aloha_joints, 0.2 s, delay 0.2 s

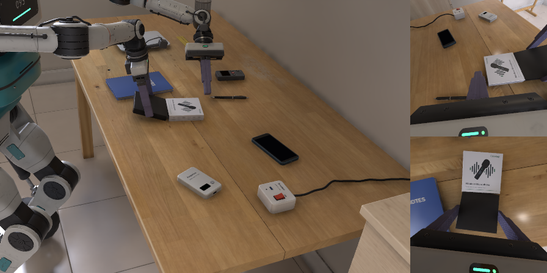R joints 90 -15 -105 66 -95 71 70, 465 154 34, 20 5 -98, 23 -97 0, 111. L joints 76 41 -90 45 -45 64 -83, 643 251 58, 23 -67 -70, -95 -32 0, 0. Torso joints 282. Base. Camera 799 -1164 817, -9 83 -55, 99 15 7
[1.335, 0.709, -1.563, 0.786, -0.785, 1.122, -1.449, 0.00, 1.563, -0.260, -1.841, 1.152, -1.666, 1.244, 1.220, 0.87, 0.282, 0.000, 0.000, 0.000]

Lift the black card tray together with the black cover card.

[1.335, 0.709, -1.563, 0.786, -0.785, 1.122, -1.449, 0.00, 1.557, -0.264, -1.835, 1.124, -1.660, 1.236, 1.138, 0.82, 0.282, 0.000, 0.000, 0.000]
